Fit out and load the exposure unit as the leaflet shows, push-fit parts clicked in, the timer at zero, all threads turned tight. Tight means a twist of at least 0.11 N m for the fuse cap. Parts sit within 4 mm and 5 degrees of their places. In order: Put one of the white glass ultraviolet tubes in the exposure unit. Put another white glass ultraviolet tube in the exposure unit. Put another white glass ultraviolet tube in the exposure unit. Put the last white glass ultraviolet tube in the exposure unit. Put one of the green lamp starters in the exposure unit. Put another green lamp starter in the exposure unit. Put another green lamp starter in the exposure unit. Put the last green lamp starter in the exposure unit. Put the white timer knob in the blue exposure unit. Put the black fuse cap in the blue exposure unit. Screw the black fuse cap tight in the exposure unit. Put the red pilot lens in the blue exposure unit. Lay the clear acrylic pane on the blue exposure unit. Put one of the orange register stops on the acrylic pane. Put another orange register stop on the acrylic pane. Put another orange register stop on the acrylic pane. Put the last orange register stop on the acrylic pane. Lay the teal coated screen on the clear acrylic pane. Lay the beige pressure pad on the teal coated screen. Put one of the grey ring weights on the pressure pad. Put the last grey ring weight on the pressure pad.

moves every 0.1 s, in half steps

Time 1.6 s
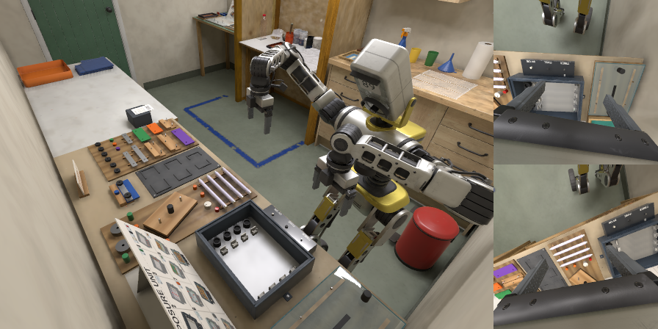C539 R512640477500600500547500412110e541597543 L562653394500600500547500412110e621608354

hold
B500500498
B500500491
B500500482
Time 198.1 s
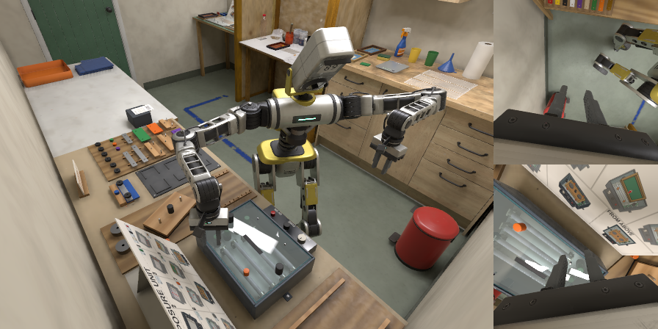C539 R472690384501600492400500494032e448644453 L628675456500600500447500585033e683625503

R417502553494466498500
R419506551494466500500
R419508549496464500500
R419510545496464498500
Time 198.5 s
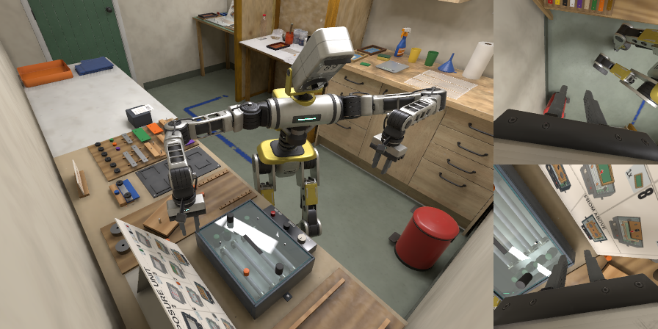C539 R454691395504599489405501468032e437644470 L628675456500600500447500585033e683625503

R419516541494466498500
R417524539494466498500
R420530535496466498500
R430542526496470500500
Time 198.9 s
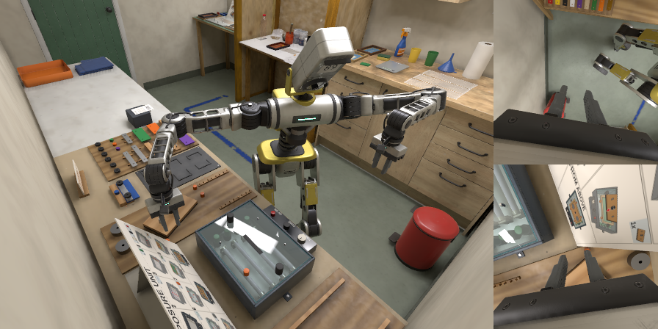C539 R437697404509599487417501445032e432644482 L628675456500600500447500585033e683625503

R447554517496476500500
R470550506498486500500
R488538497
R500522496
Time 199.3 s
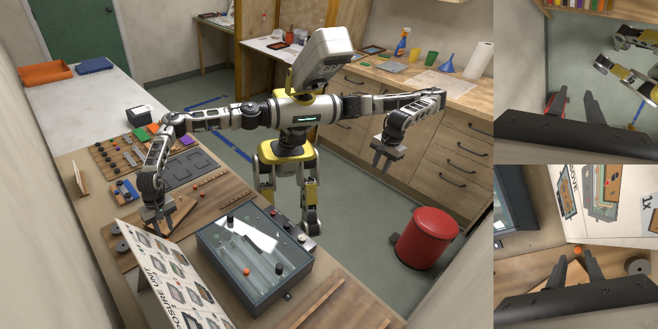C539 R431707405511598486422500438032e432644484 L628675456500600500447500585033e683625503

hold
R500500500
hold
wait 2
R498510498
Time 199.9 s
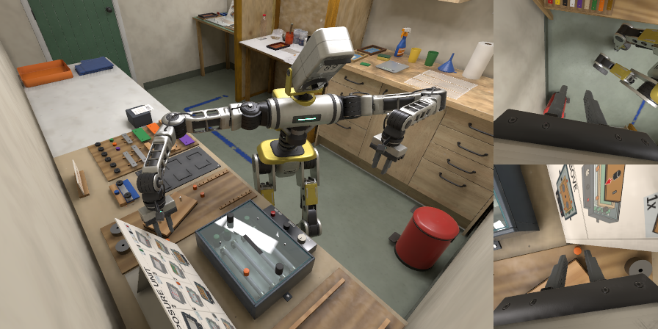C539 R431707405510598486422500438032e432644483 L628675456500600500447500585033e683625503

R498522498
R498534496
R496542496
R498544498
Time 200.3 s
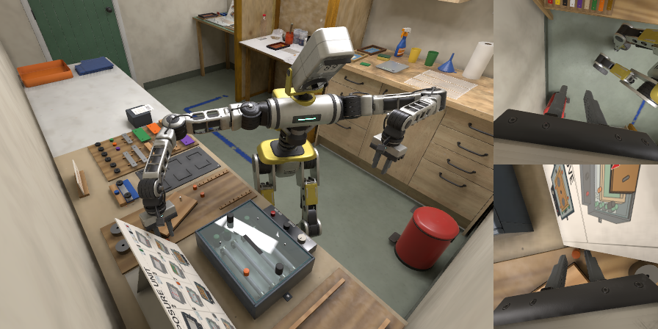C539 R430714404510599486422500438032e433646482 L628675456500600500447500585033e683625503

R502536498500500500490
R502522498
R500508498
R500502500
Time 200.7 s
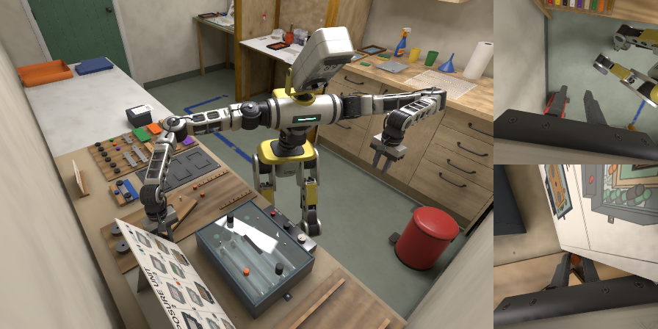C539 R430719403510599486422500438022e433647480 L628675456500600500447500585033e683625503

hold
R500500500500500500496
hold
R500500500500500500482
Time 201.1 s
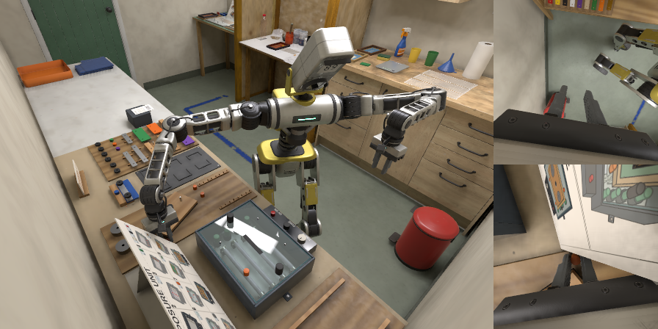C539 R430719403510599486422500438018e433647480 L628675456500600500447500585033e683625503

hold
hold
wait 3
R502484502
R504468506
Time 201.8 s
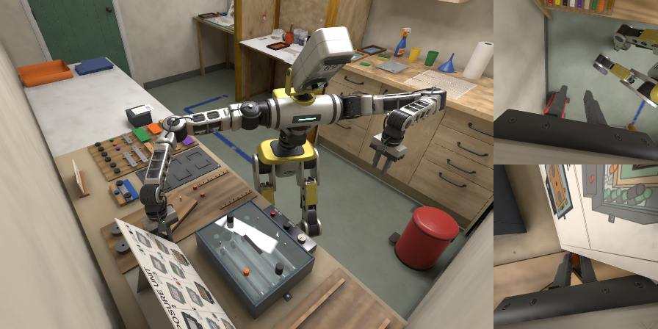C539 R431718403510599486422500438017e433646481 L628675456500600500447500585033e683625503

R507450510
R513440509500502498500
R534438500500506498500
R557444491500512500500
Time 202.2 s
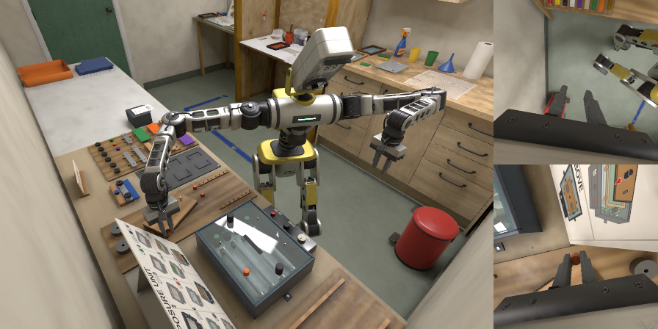C539 R435706405511598486420500440017e432644484 L628675456500600500447500585033e683625503

R573454482502522500500
R578462477502530500500
R578470475500534500500
R578472475500536500500
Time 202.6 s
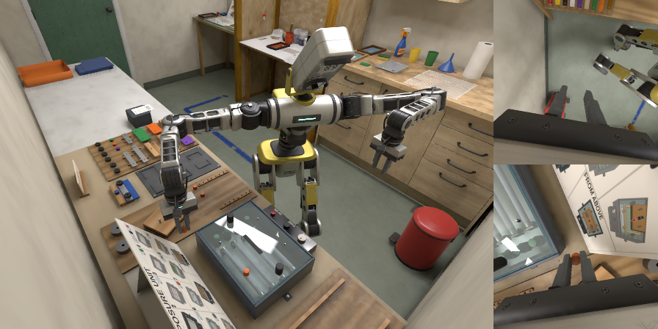C539 R451697400507599484410500457017e433645480 L628675456500600500447500585033e683625503

R576472475500536500500e515496459 Le500500500
R574474476500536500500e517492457
R574476476500536498500
R574486476500534498500
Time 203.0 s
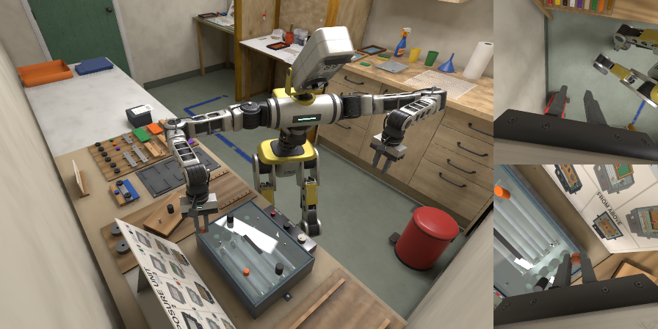C539 R468691395503599483401500483017e437644470 L628675456500600500447500585033e683625503

R569502478500532500500
R559518484500528500500
R537530492500516500500
R514532497
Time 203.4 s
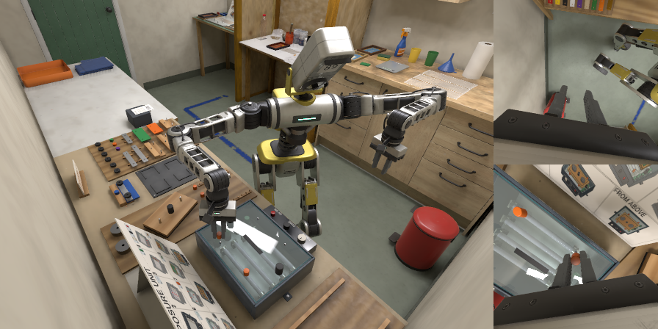C539 R480694391499599483400500503017e442645462 L628675456500600500447500585033e683625503

R502522500
hold
hold
hold
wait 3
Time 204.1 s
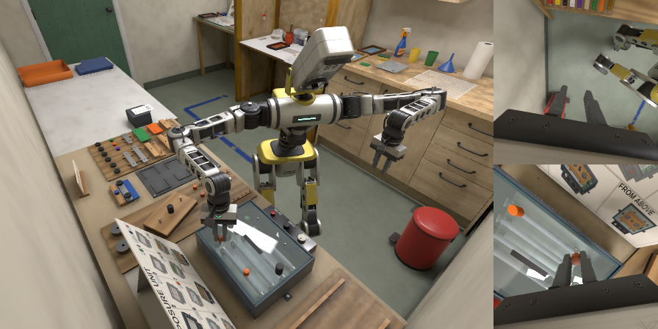C539 R480697391500599483400500502017e442646462 L628675456500600500447500585033e683625503

R498506500
R494512502500502500500
R496514502
R498512502
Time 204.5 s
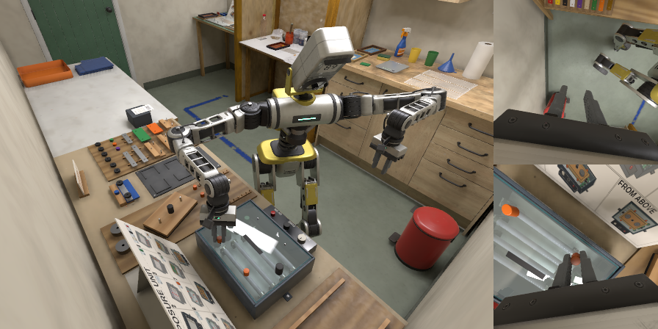C539 R479699392499599483400500503017e441646462 L628675456500600500447500585033e683625503

R500512500
R500510500
hold
hold
R500502500
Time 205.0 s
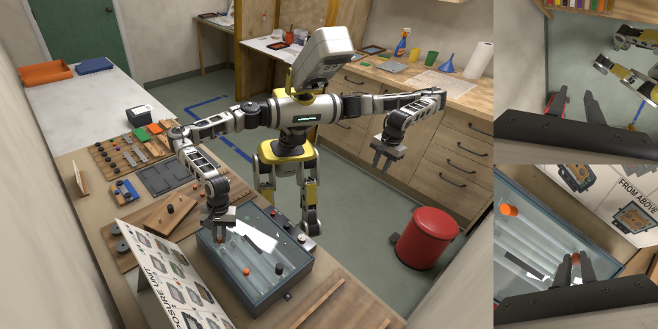C539 R479700392499598482400500503017e441647462 L628675456500600500447500585033e683625503

R500492500
R500484500
R502480500
hold
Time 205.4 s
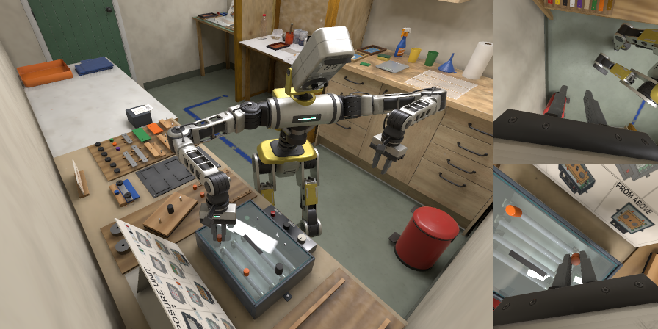C539 R480697392499598483400500503017e441646462 L628675456500600500447500585033e683625503

hold
R500500498
hold
hold
hold
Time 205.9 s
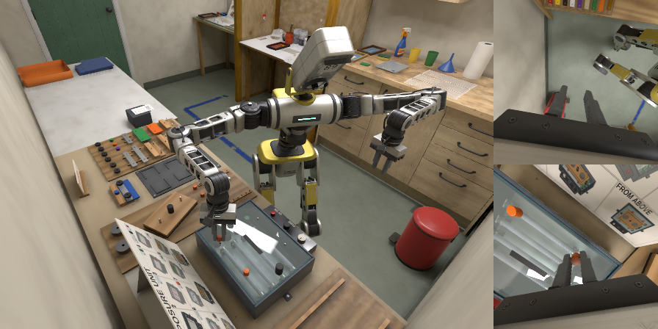C539 R480697392499599483400500503017e442646462 L628675456500600500447500585033e683625503

R500506500
R502514498500498500500
R502516498
R500512500
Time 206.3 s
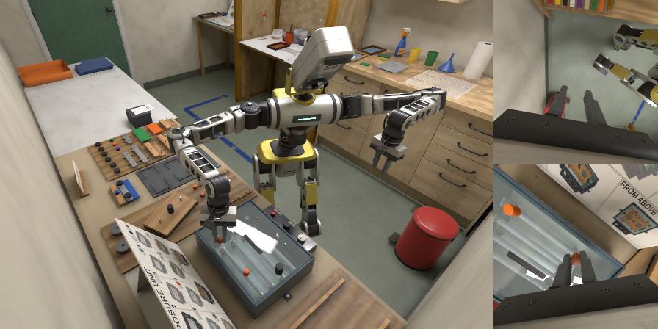C539 R480699391500599483400500502017e442647462 L628675456500600500447500585033e683625503

R500510500
R500510500
hold
hold
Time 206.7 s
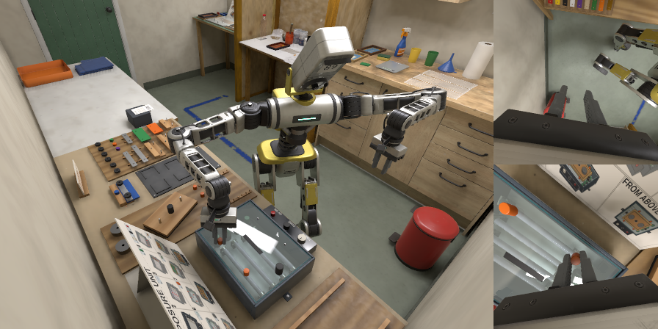C539 R480701391500599483400500502017e442647462 L628675456500600500447500585033e683625503

hold
R500506500
R500514500
R500516498
R498520498
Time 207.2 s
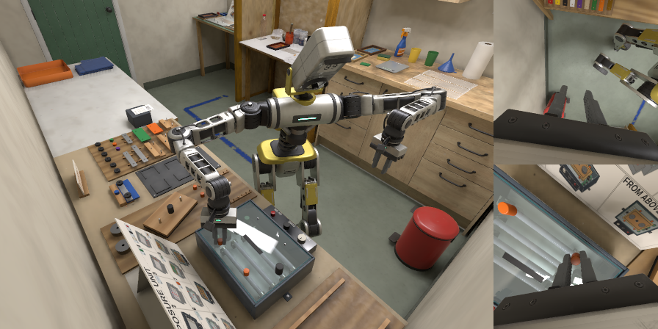C539 R480701391500598482400500503017e442647462 L628675456500600500447500585033e683625503

R498520498
hold
hold
R498508500
R500498500
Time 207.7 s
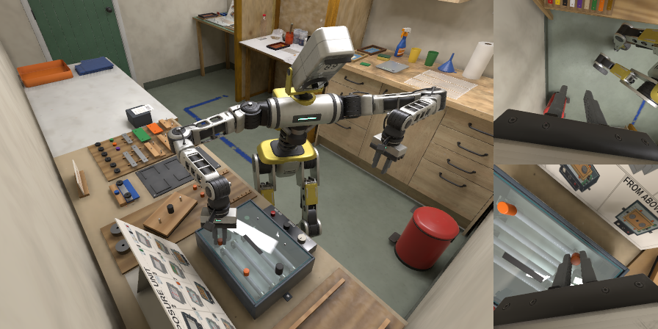C539 R480702391500598482400500503017e442647462 L628675456500600500447500585033e683625503

R500496500
R500494500
hold
hold
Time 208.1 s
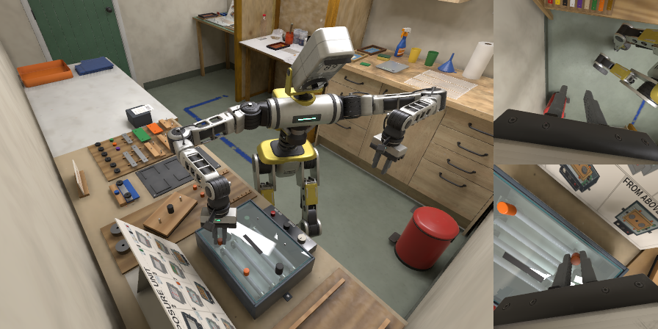C539 R480701391500598483400500502017e442647462 L628675456500600500447500585033e683625503

hold
R500500502
R500502502500500500510
hold
R500500500
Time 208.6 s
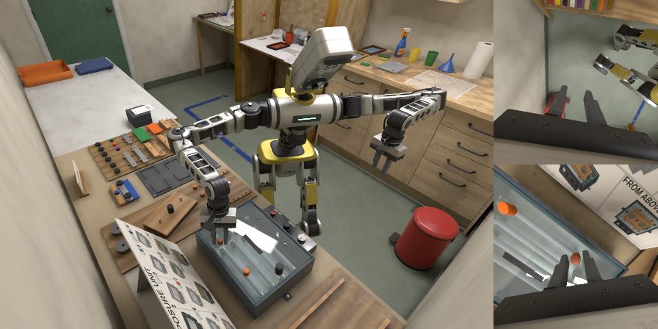C539 R480701391500598483400500502027e442647462 L628675456500600500447500585033e683625503

hold
R500500500
R500488506
R499472514
R499458524
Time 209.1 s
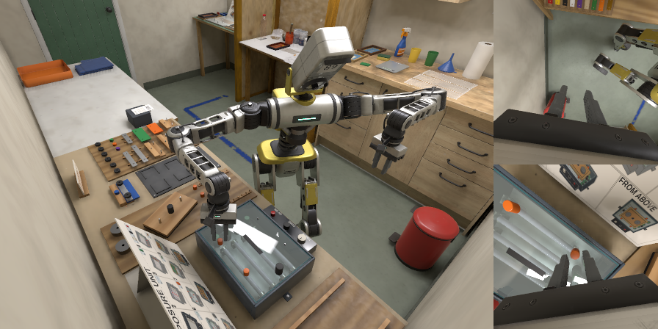C539 R480697394500598483400500502027e441647463 L628675456500600500447500585033e683625503

R494450534500500500505
R481460553500502500500
R467478574502504500500
R459490588506510498500
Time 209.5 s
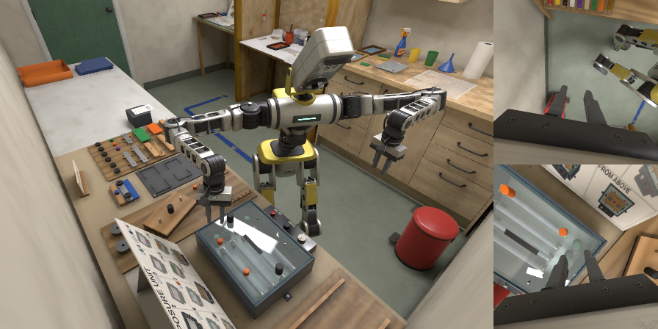C539 R475690407499599483400500505032e436644473 L628675456500600500447500585033e683625503

R456498593508514498500
R456500595510518499500
R456500597510520499500e480496591
R456502597512520497500e486502595
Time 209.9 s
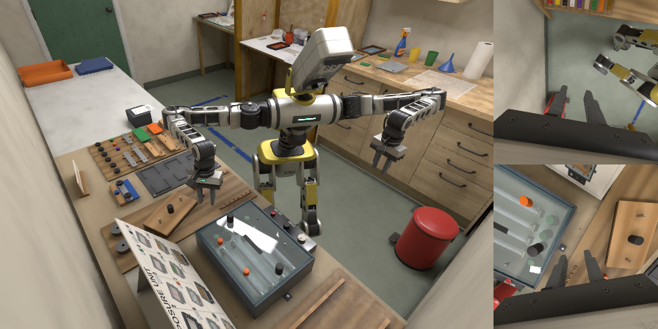C539 R465690428499599490402500519032e430642493 L628675456500600500447500585033e683625503

R458502596512520497500
R460508596512520499500
R462516596510518499500
R469524586508516498500e516496591
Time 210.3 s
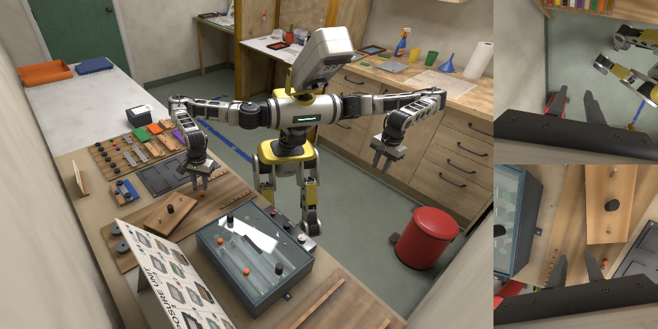C539 R457691447499600497405500531032e431642515 L628675456500600500447500585033e683625503

R477536575506512498500e519502581
R488552559504506498500
R497560546
R502552534502500500500
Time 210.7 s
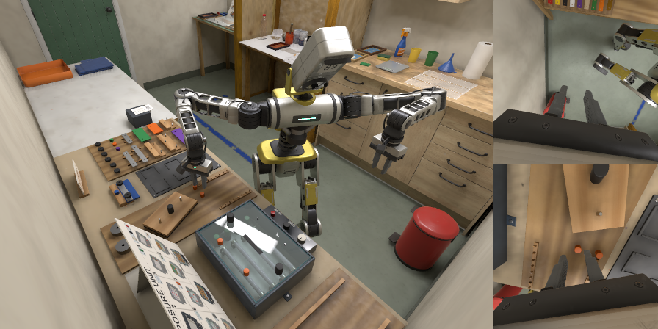C539 R454702460500600500407501536032e435641530 L628675456500600500447500585033e683625503

R503536522
R501518510
hold
hold
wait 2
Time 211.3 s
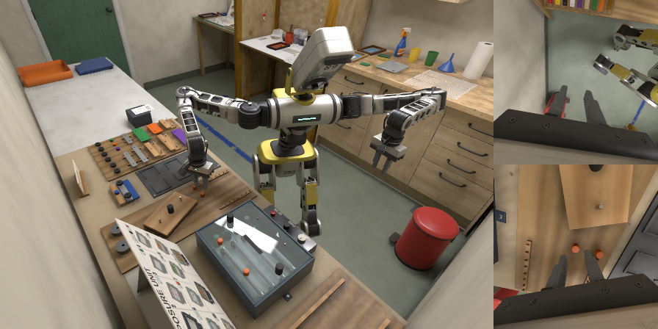C539 R455707463500600500407500536032e436640532 L628675456500600500447500585033e683625503

R500510500
R500522500
R500536500e496506494
R500544500e497510490
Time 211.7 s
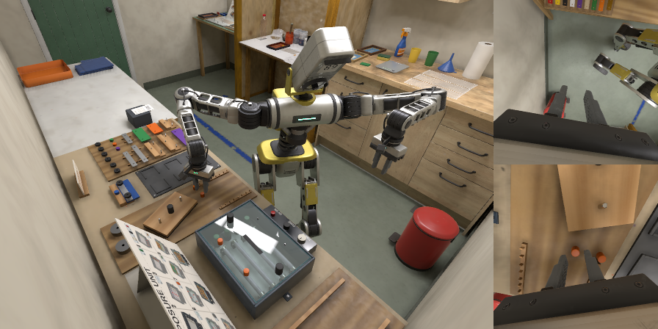C539 R455713463500600500407500537032e435641531 L628675456500600500447500585033e683625503

R500542500 Le500500500
R502536500500500500490e495502490
R500522500
R500510500
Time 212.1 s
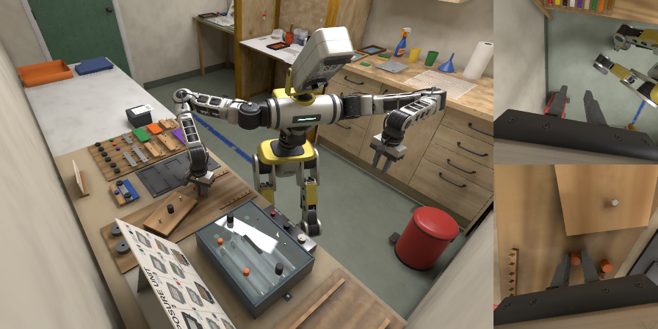C539 R455719463500600500407500536022e434641529 L628675456500600500447500585033e683625503

hold
hold
R500500500500500500496
hold
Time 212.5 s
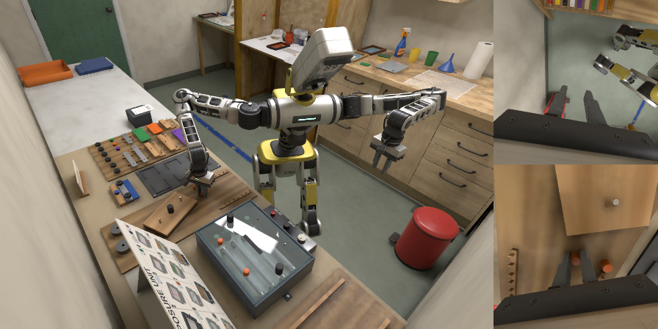C539 R455719463500600500407500537018e434641529 L628675456500600500447500585033e683625503

R500500500500500500482
hold
hold
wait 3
R498484498
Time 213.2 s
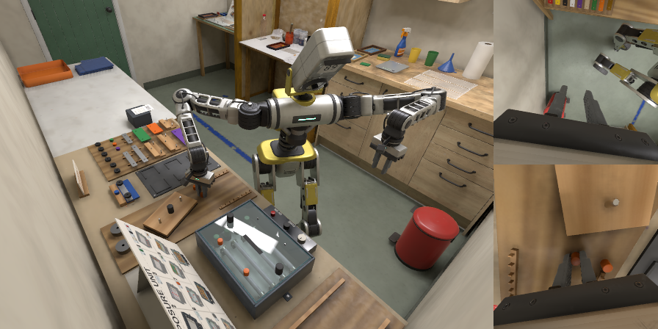C539 R455719463500600500407500536016e434641529 L628675456500600500447500585033e683625503

R497466492
R501452484
R510446473
R524452461
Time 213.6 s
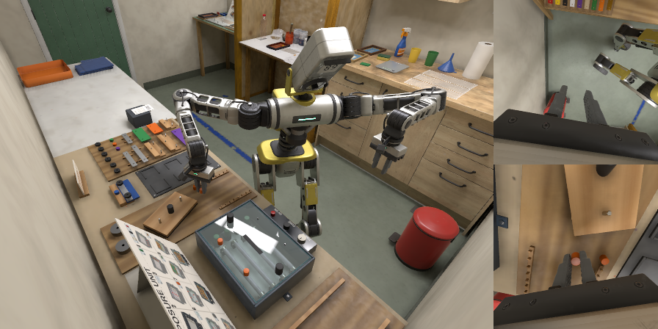C539 R456708459500600500407500537016e434641527 L628675456500600500447500585033e683625503

R537458450e480512441
R548460437e481514417
R557460427e482510395
R565462424
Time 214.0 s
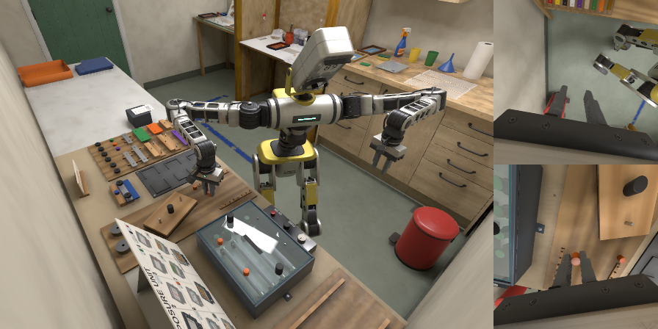C539 R467699445500600500407500537016e430643509 L628675456500600500447500585033e683625503

R567462424
R569466426
R571470426
R575474428
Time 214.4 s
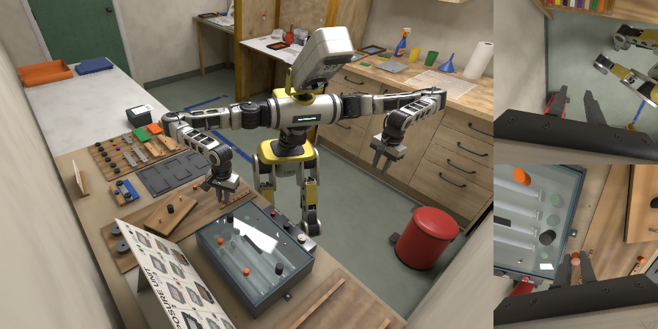C539 R483692428500600501407500537016e432643483 L628675456500600500447500585033e683625503

R577478429
R578482431
R582484433
R584486435e564488412
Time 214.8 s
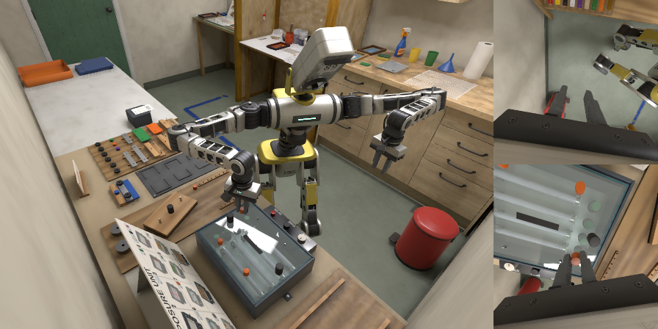C539 R501688413500600501407500537016e443643460 L628675456500600500447500585033e683625503

R586490437
R586494439
R588498441
R588502441
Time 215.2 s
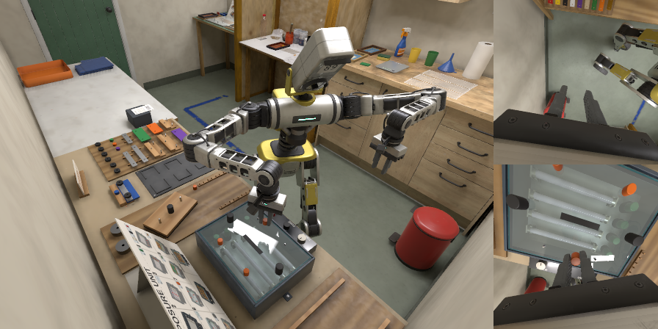C539 R520687400500600501407500537016e459641443 L628675456500600500447500585033e683625503

R584508443498500500500
R569526452
R550540463
R527544480
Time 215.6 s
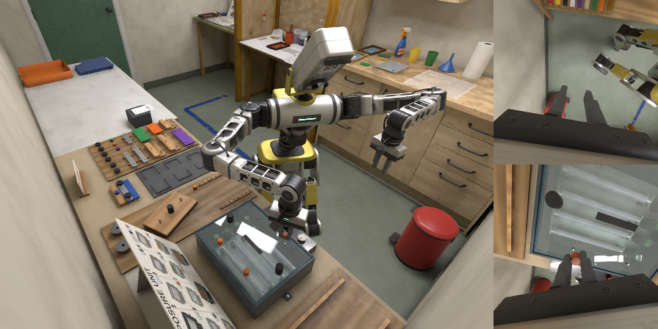C539 R534693390500600501407500537016e475642434 L628675456500600500447500585033e683625503

R506540494
R498524500
hold
hold
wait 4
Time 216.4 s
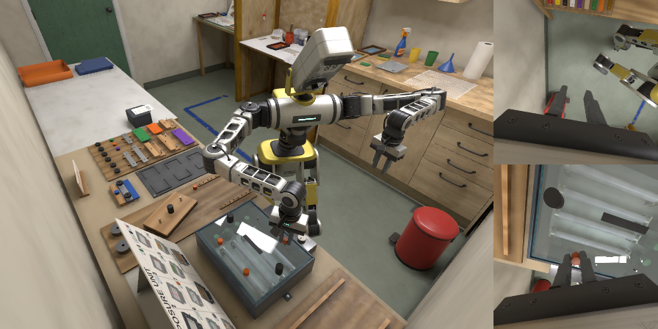C539 R534697390500600500407500537016e476645433 L628675456500600500447500585033e683625503

R502508502
R502514502
R502514502
R500512500
